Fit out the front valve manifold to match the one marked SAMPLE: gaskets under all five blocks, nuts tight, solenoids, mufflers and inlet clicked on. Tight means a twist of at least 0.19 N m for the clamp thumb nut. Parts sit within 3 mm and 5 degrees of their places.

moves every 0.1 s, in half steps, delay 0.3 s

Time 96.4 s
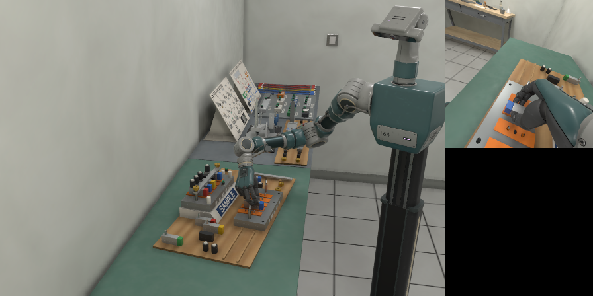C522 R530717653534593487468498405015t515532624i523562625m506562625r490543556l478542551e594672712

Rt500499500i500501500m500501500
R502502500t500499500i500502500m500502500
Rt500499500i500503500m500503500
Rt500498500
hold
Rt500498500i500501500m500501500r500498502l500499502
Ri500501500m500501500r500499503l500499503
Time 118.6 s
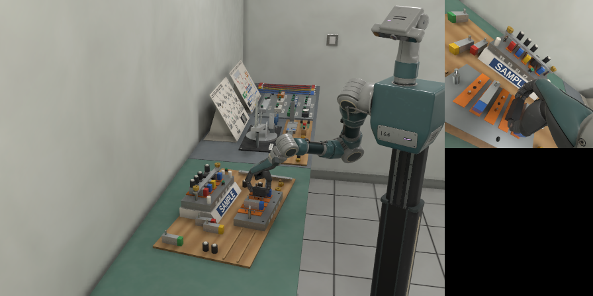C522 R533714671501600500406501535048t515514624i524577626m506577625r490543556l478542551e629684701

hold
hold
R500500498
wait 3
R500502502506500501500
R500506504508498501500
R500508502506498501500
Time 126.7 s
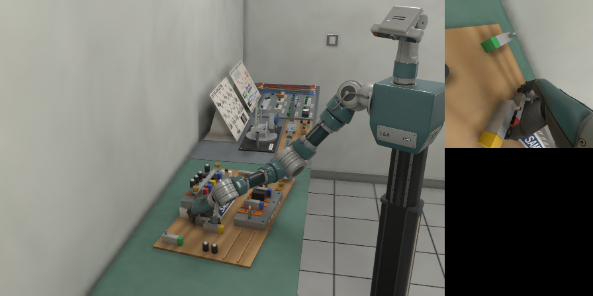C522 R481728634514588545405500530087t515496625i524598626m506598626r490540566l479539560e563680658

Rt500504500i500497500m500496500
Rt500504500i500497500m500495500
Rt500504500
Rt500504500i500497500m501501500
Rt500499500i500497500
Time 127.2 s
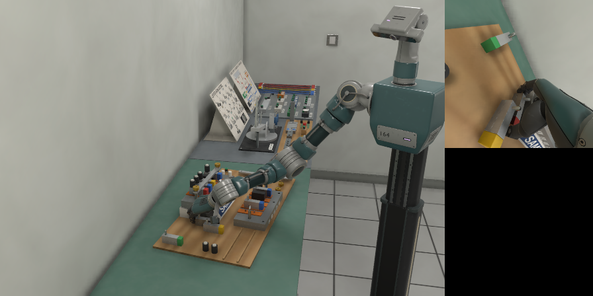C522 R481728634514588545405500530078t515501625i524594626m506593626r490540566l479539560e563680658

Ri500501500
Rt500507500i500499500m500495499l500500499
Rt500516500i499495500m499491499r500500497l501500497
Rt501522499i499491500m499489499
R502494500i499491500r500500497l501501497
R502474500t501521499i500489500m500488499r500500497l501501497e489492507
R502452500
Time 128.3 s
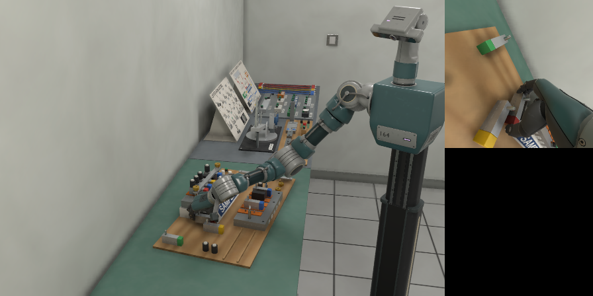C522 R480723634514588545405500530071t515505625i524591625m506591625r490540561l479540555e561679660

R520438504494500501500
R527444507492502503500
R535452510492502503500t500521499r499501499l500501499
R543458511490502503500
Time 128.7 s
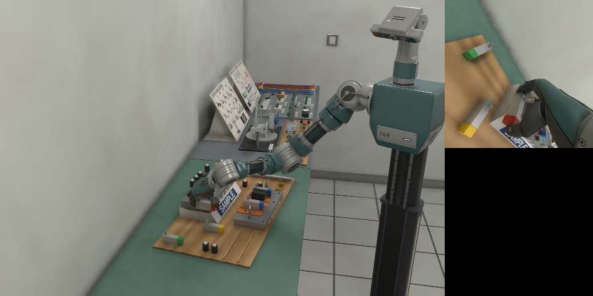C522 R482708634513589544405499530071t515505625i524591625m506590625r490540558l479540552e559677662

R551466512485502504500
R559474514483502506500r500501499
R571484518479502506500
R578490519477502506500e557526546
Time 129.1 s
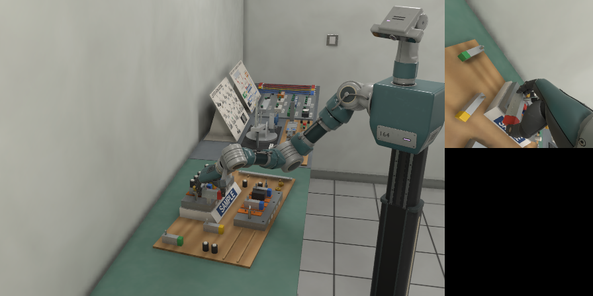C522 R489698636512592537405499531071t515505624i524590625m506590625r490542557l478542551e562678668

R584498521475504507500
R586506521475504507500
R578516521477502508500
R567524517481502506500
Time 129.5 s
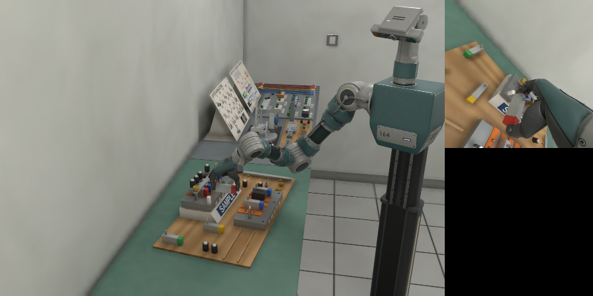C522 R503694639507597523405499532071t515505624i524590625m506590625r490542556l478542551e572684677

R551532514486502502500
R537538510490502503500
R524548505
R514552502498500500500
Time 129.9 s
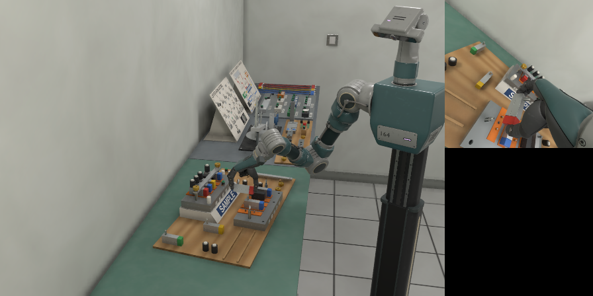C522 R519697643501600506406499534071t515505624i524590625m506590625r490542556l478542551e592690685

R508548501498500500500
R504538500e519498508
R502520498
hold
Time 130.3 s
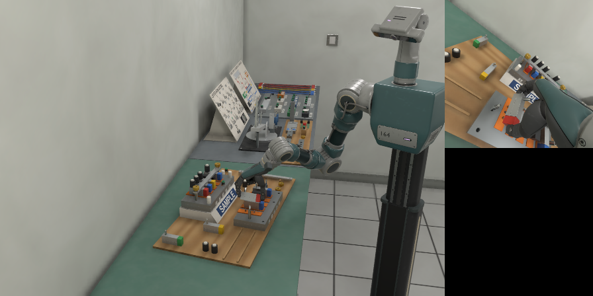C522 R524707644500600501406500535071t515505624i524590625m506590625r490542556l478542551e604691688

hold
hold
hold
R502500500
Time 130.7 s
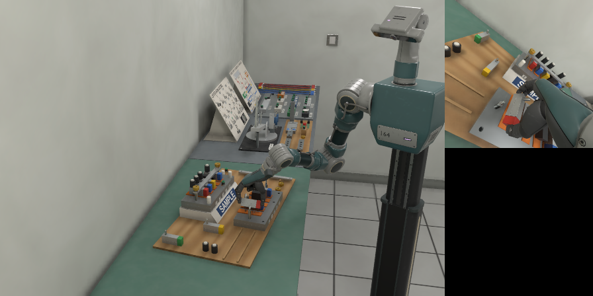C522 R524713644500600500406500535071t515505624i524590625m506590625r490542556l478542551e606691689

Rt502522499m500489499r500501499
hold
R502498498
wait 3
R502500500
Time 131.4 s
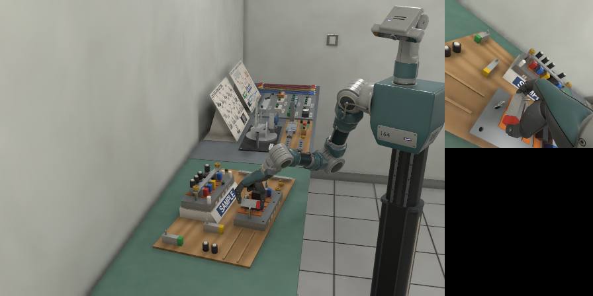C522 R524713644500600500406500535071t515505624i524590625m507590625r490543556l478542551e606691689

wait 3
R502500498508500497500
R502500498515500496500
R500500496519500494500
R500502496519500494500
R500502498519500494500
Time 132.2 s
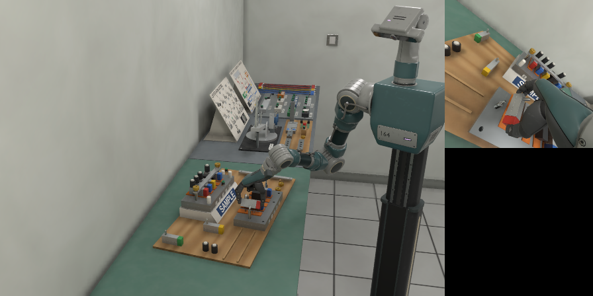C522 R524713644501600502406500535071t515505624i524590625m507590625r490543556l478542551e606691688

R502502498519500492500
R500502498519500492500
R500502498517500494500
R502502498517500494500
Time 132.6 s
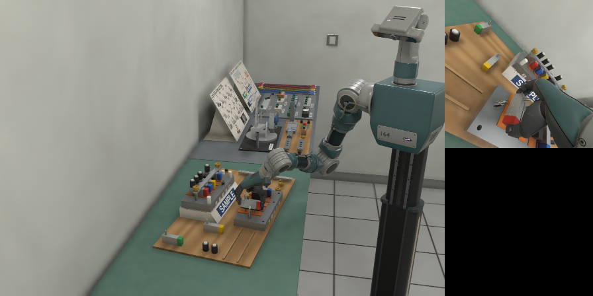C522 R524714644505599514406500535071t515505624i524590625m507590625r490543556l478542551e600691686

R502502498519500494500
R502502498519500494500
R502502498517500494500
Re482494498
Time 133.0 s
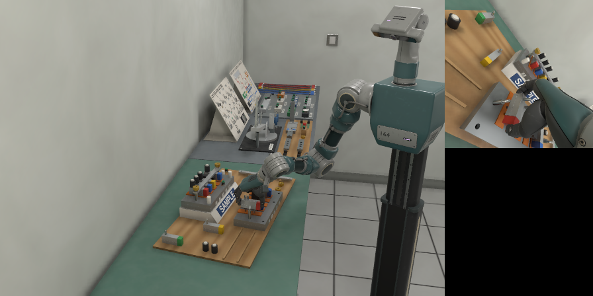C522 R524715644510596527406500535071t515505624i524590625m507590625r490543556l478542551e594691683

R502498500504500498500
hold
hold
hold
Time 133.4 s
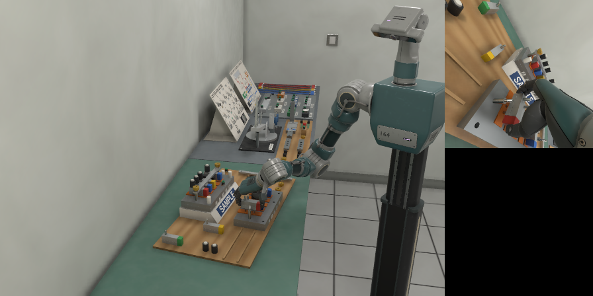C522 R524715645515591539407500536071t515505624i524590625m507590625r490543556l478542551e590690681

R502500498
hold
hold
hold
R502502498506500499500
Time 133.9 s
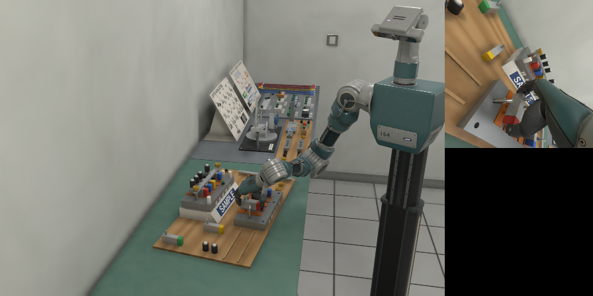C522 R524715645515590540407500536071t515505624i524590625m507590625r490543556l478542551e589690681

R502506496510500497500
R500506496508500499500
R502506498
R504506500
R504508500
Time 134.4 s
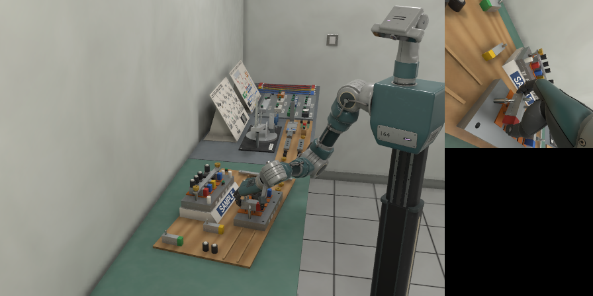C522 R524716644516589544407500536071t515505624i524590625m507590625r490543556l478542551e588690680

R502508500
R502506500
R502506500
R502506500
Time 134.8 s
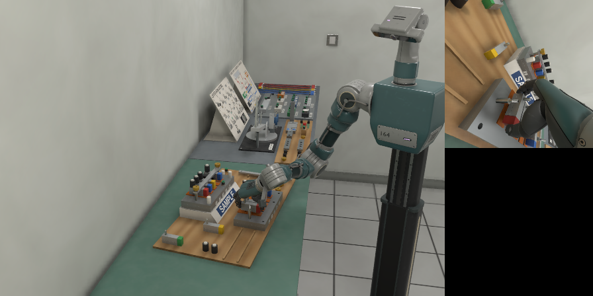C522 R524718644516588545407499536071t515505624i524590625m507590625r490543556l478542551e588690679

hold
hold
R504500500t500516500i499493501m500492500
Rt500505500i500498500m500497500
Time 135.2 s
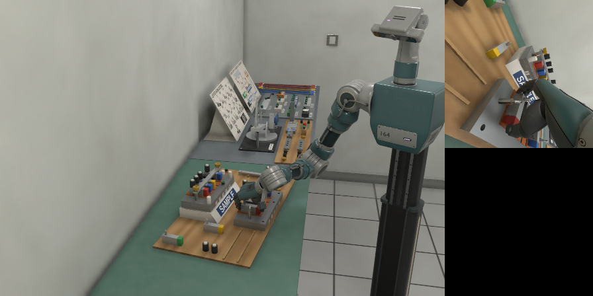C522 R524719644516588545407499536071t515505624i524590625m507590625r490543556l478542551e589691679

Rt500499500i500501500m500501500
Rt500499500i500501500m500501500
Rt500498500i500502500m500502500
Rt500498500i500502500m500502500
Rt500496500i500504500m500504500
Ri500502500m500502500r500498502l500499502
Rr500499504l500499503
Rr500497504l501497504
R502494500r500499506l501499505
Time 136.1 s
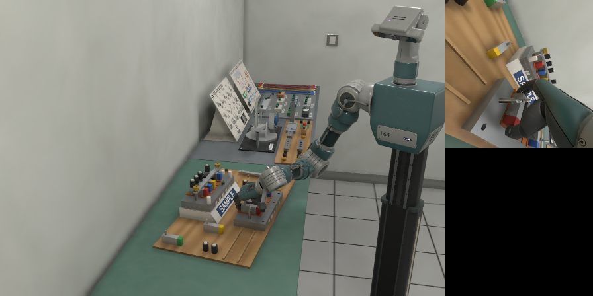C522 R524720644516588545407499536079t515500624i524594625m507594625r490543556l478542551e589691679

R502476498r500499503
R500454498r500500502l500500503e502506482
R498440498r500500502e521520454
R496440496498500500500t500498500i500503500m500503500l500500502e527526437
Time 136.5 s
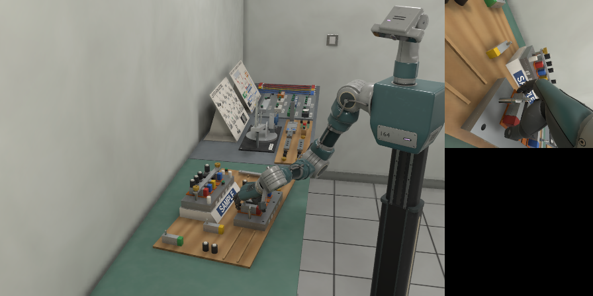C522 R524720644516588545407499536082t515498624i524595625m507595625r490540561l479539555e589691679

R491448491496500502500r500500502e510516447
R481458490492500503500r500500502e494506461
R469470487487500507500e490502461
R460482480485500506500e486500462
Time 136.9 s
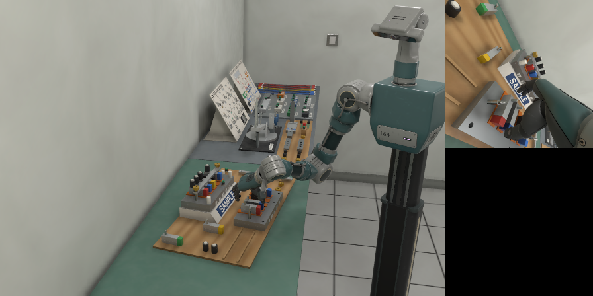C522 R523709644516589543407500536083t515498624i524596625m507596625r490540564l478539558e592694671

R451498473481498508500
R443510468477498510500
R434522463473500511500
R426530460468500513500
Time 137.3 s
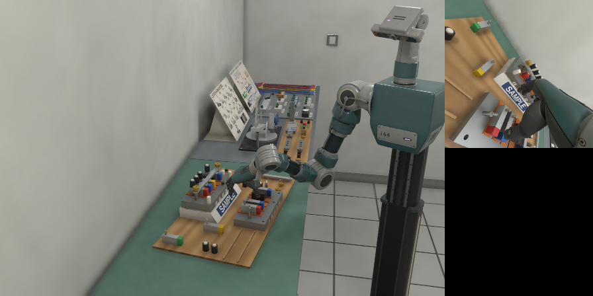C522 R518702641514592537407500536087t515496624i524598625m507598625r490540566l478539559e590695662

R426536462468500513500
R433540465471500511500
R453542473479500510500
R470542483485500508500
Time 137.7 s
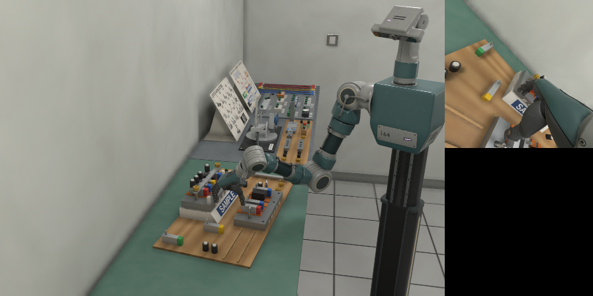C522 R501707632507598517406500535087t515496624i524598625m507598625r490540566l478539559e586694655

R487540491
R498534498
R502520500
hold
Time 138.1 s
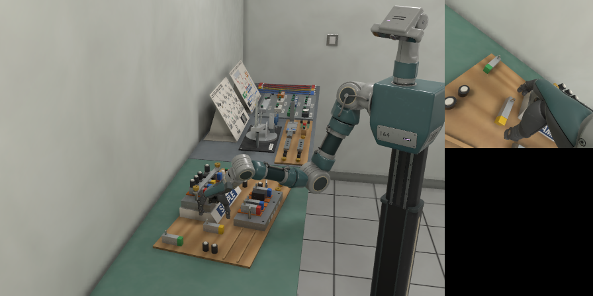C522 R489716625501600501406500535087t515496624i524598625m507598625r490540566l478539559e584693651

hold
R504498500
hold
hold
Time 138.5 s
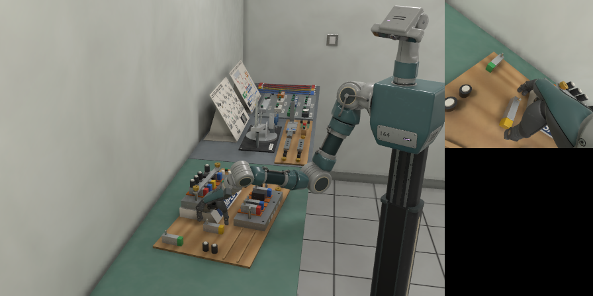C522 R488721625500600500406500535087t515496624i524598625m507598625r490540566l478539559e585693651

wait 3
R502514500
R502528500500502500500
R504530500
R504522500
R504514500
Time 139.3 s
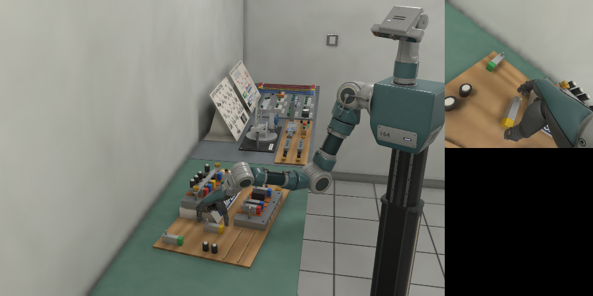C522 R488723625500600500406500535087t515496624i524598625m507598625r490540566l478539559e586694651

hold
hold
Rt500504500i500497500m499497500
Rt500506500i500495500m499495500
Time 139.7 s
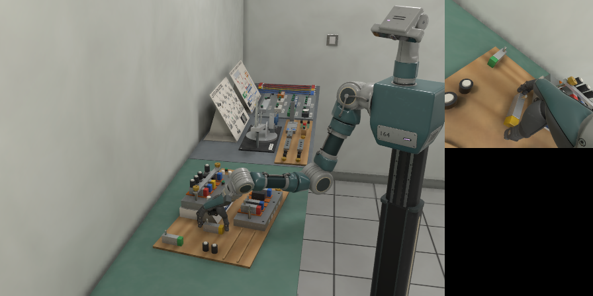C522 R488727625500600500407500536087t515496624i524598625m507598625r490540566l478539559e587694651

Ri500495500m500495500
Rt500505500i500495500m500495500
Rt500505500i500495500m500495500
Rt500505500i500495500m500495500
Ri500499500m500498500
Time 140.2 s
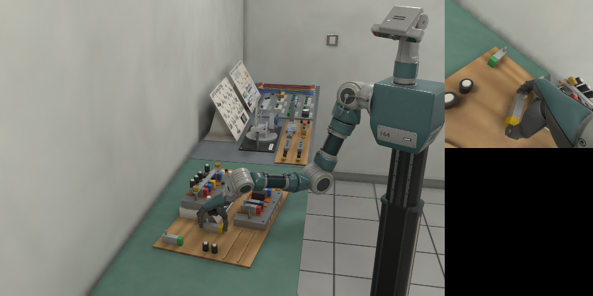C522 R488727625500600500407500536076t515502624i524593625m506593625r490540566l478539559e587694651

Rt501513501i499495501m500495500r500500498l501500498
Rt501521500i499492501m500492500r500500497
Rt501522499i499490500m500490499r500500497l501500497
R502494500i499489500r500500497
R502474500r500500497l500500498
R504448502r500500497l500500498e485496506
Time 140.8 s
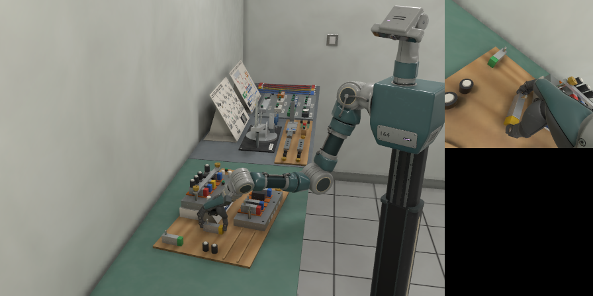C522 R488727625500600500407500536072t515505625i524591626m506591625r490540564l479539558e587694651

R509434507r500500497l500500498
R519432514
R529438525r500501497l500501498
R542448537
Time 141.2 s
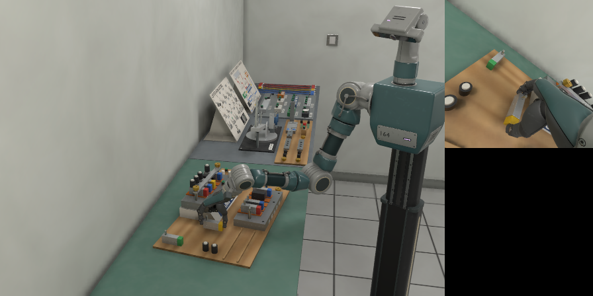C522 R488724625500600500407500536071t515505625i524591625m506591625r490540561l479540555e586694652

R557458550
R570466560t500521499r499501499l500501498
R577470567
R581472571500498498500
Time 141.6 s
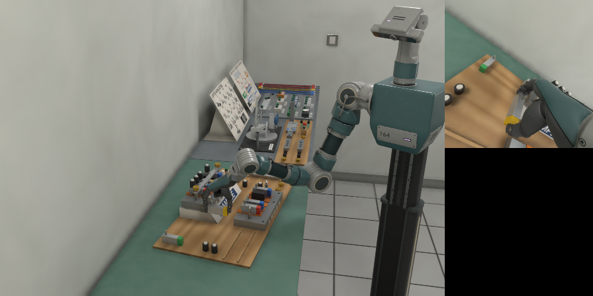C522 R494709630499600500407499536071t515505625i524591625m506591625r490541557l479540553e587694655

R581474569r500502499e560502561
R579478569e555492582
R572488562e556488578
R561500553e559486569
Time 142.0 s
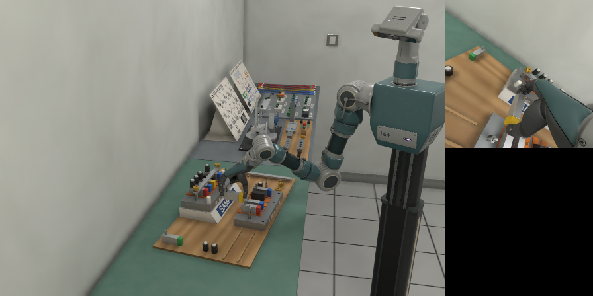C522 R510703644499600500406499535071t515505625i524591625m506591625r490541557l478541551e599697665

R548514541e555480566
R537528532e549474566
R526542519e542476555
R515552510e531476546
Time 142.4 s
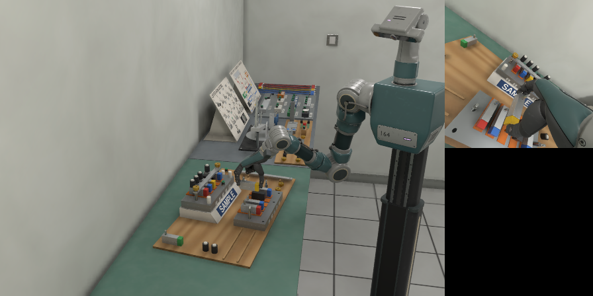C522 R525700657499600500406499535071t515505625i524591625m506591625r490543556l478541551e612695681

R508550503e518478540
R504542500498500500500e512488523
R502524498e507496507
hold
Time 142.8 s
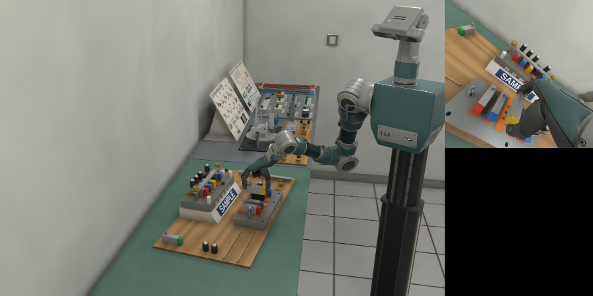C522 R531708662500600500406500535071t515505625i524591625m506591625r490543556l478541551e622690693

hold
hold
hold
hold
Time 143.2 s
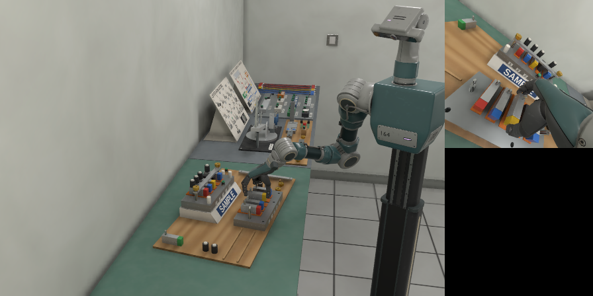C522 R531714662500600499406500535071t515505625i524591625m506591625r490543556l478541551e624688695

hold
R500502502502500502500
R500506502
R502508500502502500500
R502508500
R502508500
R502508498
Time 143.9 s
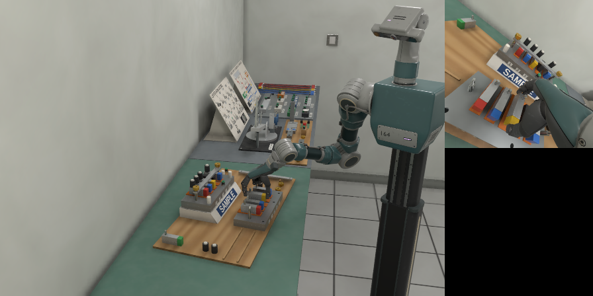C522 R530715663499600500406499535071t515505625i524591625m506591625r490543556l478541551e624688695

R502508498
R500508498
R502506498
R502506498
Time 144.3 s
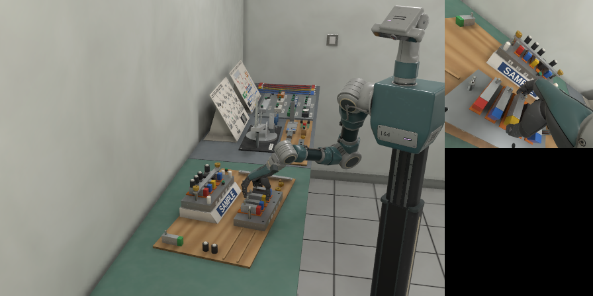C522 R531717663499600501407499536071t515505625i524591625m506591625r490543556l478541551e625688695

hold
hold
hold
Rt500510500i500495500m500495500
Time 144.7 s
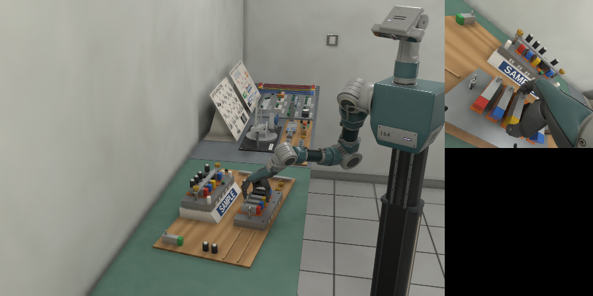C522 R531719663499600501407499536071t515505625i524591625m506591625r490543556l478541551e625688694

Rt501500500i500500501m500499500
Rt500499500i500501500m500501500
Rt500499500i500501500m500502500
Rt500499500i500502500m500502500
Rt500498500i500503500m500503500
Rt500497500m500502500
Rt500497500r500499501l500499501
R500488498r500499502l501497503
R500466498r500498506l501498505
R500454500r500499504
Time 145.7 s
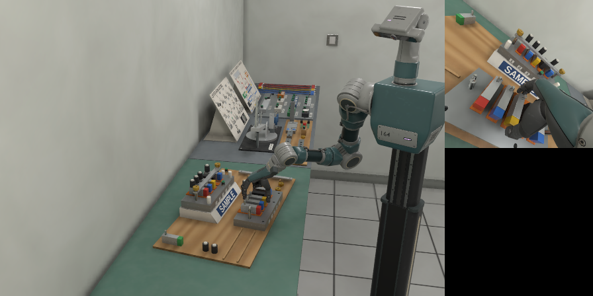C522 R531719663499600501407499536080t515500624i524595626m506595625r490543556l478541551e625688694

R502456500r500499507
R502468498l500501503
R502484498r500499503
Rr500500501l500500503
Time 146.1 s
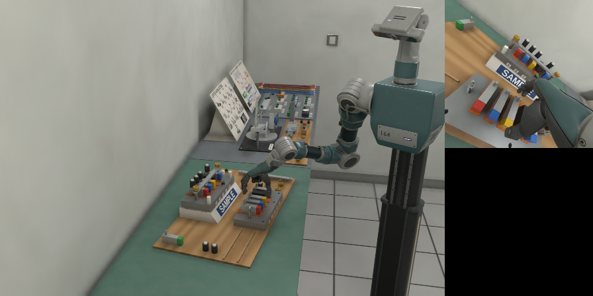C522 R530713663499600501407499536081t515499624i524595626m506595625r490541561l479539555e623688695

Rr500500501
hold
hold
R500500498
hold
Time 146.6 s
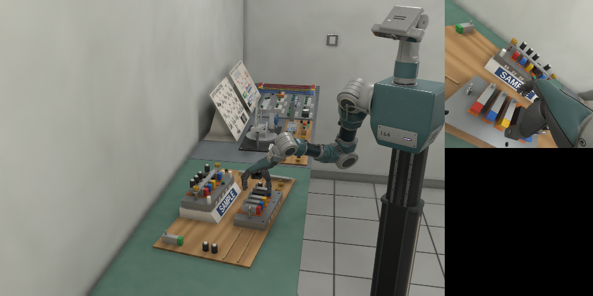C522 R531709663499600501407499536081t515499624i524595626m506595625r490540566l478539559e622688695

R500500498
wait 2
Rt500499500m500499500
Rt500497500i497503500m499486498
Rt500493499i494507499m498461481
Rt500491499i493509498m499455463
Rt500492499i494507499m501469457
Rm501487473
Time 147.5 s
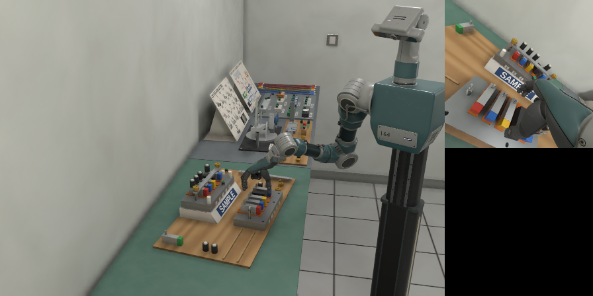C522 R530709663499600501407499536081t515498624i523596626m506591625r490540566l478539559e621688695

hold
Rm501498494
hold
R502490500t500510501i500495501
